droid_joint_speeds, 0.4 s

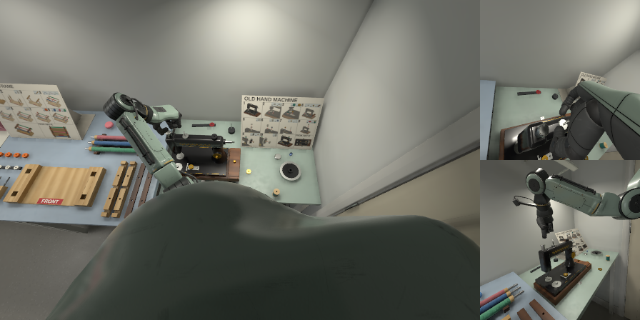R joints -18 32 85 -38 -109 70, 683 72 295, -1 2 -100, 38 -92 -2, 13, tips 20 33 129, 25 77 131, 8 53 79, -13 50 70. Torso joints 821. Base. Camera 90 -21 982, 43 -17 -88, -36 -93 0

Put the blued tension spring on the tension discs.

[0.46, -0.20, 0.42, 0.18, -0.12, -0.41, 0.87, 0.000, 0.000, 0.000, -0.002, 0.001, -0.003, 0.000, -0.001, 0.014, 0.000, -0.001, 0.015, 0.000, 0.000, 0.000, 0.000]
